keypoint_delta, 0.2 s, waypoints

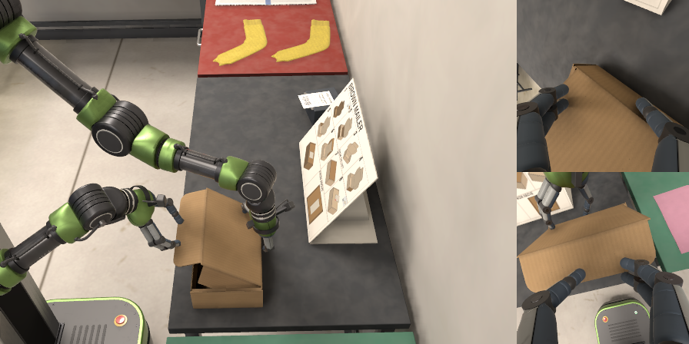R -210 964 757, 59 81 1, -13 10 -99, 49, tips 0 -34 145, 12 33 147, -12 33 147. L -12 1051 834, -13 88 47, 39 48 -79, 96, tips 0 57 146, 12 -56 146, -12 -57 147. Base. Camera 1151, -1 71 70, 100 1 0

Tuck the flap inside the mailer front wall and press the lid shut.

R500501500501500507500502498t500501500i500500500m500500500 L499502502499498500502504494i500500500m500506501 B500500500
